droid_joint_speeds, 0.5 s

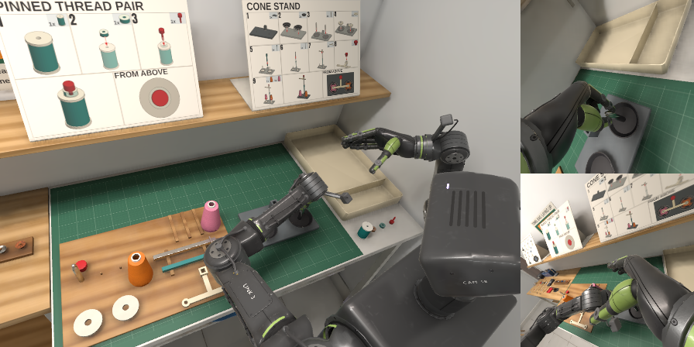R joints 33 52 22 138 90 -85 87, 357 -202 1183, 16 89 -42, 99 -17 0, 96, tips 15 -12 123, 21 106 124, 4 106 125, -13 107 122, -28 104 102. L joints 68 -1 -75 90 44 -75 37, 442 -175 894, 1 1 -100, -68 74 0, 0, tips 7 -36 125, 24 -53 126, 7 -45 69, -10 -42 61, -22 -41 56. Torso joints 380. Base. Camera 43 415 1681, 53 -48 -70, -56 -81 14

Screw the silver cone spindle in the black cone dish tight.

[0.00, 0.00, 0.00, 0.00, 0.00, 0.00, 0.00, 0.00, 0.000, 0.000, 0.000, 0.000, 0.000, 0.000, 0.000, 0.000, 0.000, 0.000, 0.000, 0.000, 0.000, 0.000, 0.000, 0.00, 0.00, 0.00, 0.00, 0.00, 0.00, 0.00, 0.92, 0.006, 0.028, 0.003, -0.009, -0.027, 0.004, 0.000, 0.000, 0.000, 0.000, 0.000, 0.000, 0.000, 0.000, 0.000, 0.000, 0.000, 0.000, 0.000]
